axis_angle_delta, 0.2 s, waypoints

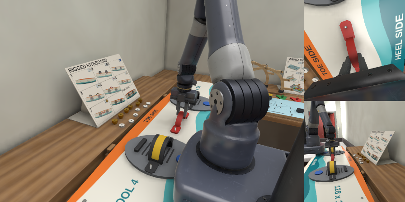R 269 -286 62, 0 1 -100, -100 -1 0, 23. Base. Camera 83 482 477, 37 -83 -42, -91 -42 3

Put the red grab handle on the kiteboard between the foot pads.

position: 0.1 -0.3 0.2; rotation: -0.19 -0.80 -0.57 0.9; gripper: 0.0
base: 0.0 0.0 0.0
